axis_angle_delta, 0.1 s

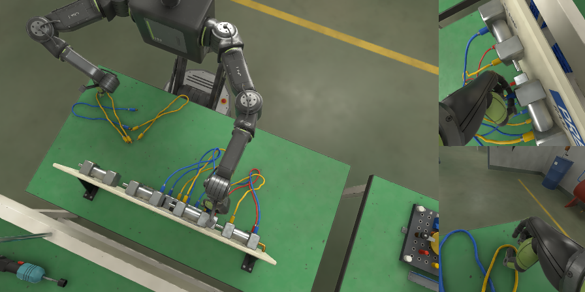R 347 -291 870, 29 -23 -93, -64 -77 -1, 14, tips 17 26 107, 18 68 108, 6 44 74, -10 41 66, -21 39 59. L 647 412 1040, 29 -54 -79, 2 -82 57, 0, tips 15 -36 105, 19 -58 107, 7 -45 63, -10 -43 56, -22 -42 51. Base. Camera 652 463 2110, -22 -9 -97, -39 92 0

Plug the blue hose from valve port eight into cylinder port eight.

right position: -0.1 0.0 0.0; gripper: 1.5; thumb: 0.0 0.0 0.0; middle: 0.0 0.0 0.0; ring: 0.0 0.0 0.0; little: 0.0 0.0 0.0
left position: 0.0 -0.2 0.1; rotation: 0.24 -0.64 -0.73 0.4; thumb: 0.5 -2.0 -1.4; index: 0.5 2.2 -1.6; middle: 0.0 0.0 0.0; ring: -0.1 0.0 -0.1; little: 0.0 0.0 0.0
base: 0.0 0.0 0.0
